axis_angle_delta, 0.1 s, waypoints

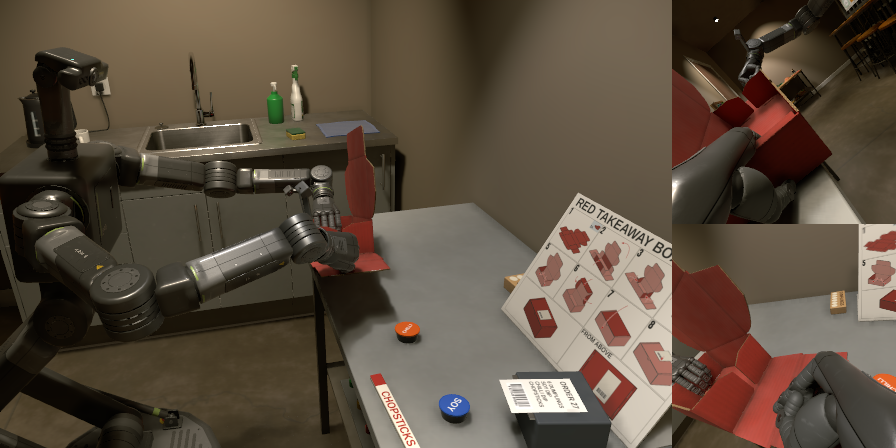R 592 -205 999, -17 77 -62, 99 13 -11, 0, tips 22 45 81, 17 48 125, 6 44 74, -10 40 66, -22 40 58. L 607 129 863, -1 -47 -88, 7 88 -47, 2, tips 17 -44 121, 21 -62 126, 4 -61 125, -12 -61 121, -28 -60 110. Base. Camera 475 -1257 1530, 11 91 -40, 99 -14 -3

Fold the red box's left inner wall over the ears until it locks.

right position: -1.0 0.1 2.5; rotation: -0.38 -0.64 0.67 14.6; gripper: 0.0; thumb: -0.1 0.0 -0.1; index: 0.0 0.0 0.0; middle: 0.0 0.0 0.0; ring: 0.0 0.0 0.0; little: 0.0 -0.1 0.1
left position: -0.3 0.0 -2.1; rotation: 0.70 0.71 0.10 2.0; gripper: 0.0; thumb: 0.1 -2.1 -1.0; index: -0.1 1.8 -0.7; middle: 0.0 1.0 -0.4; ring: 0.0 0.1 0.0; little: 0.0 0.3 -0.1
base: 0.0 0.0 0.0
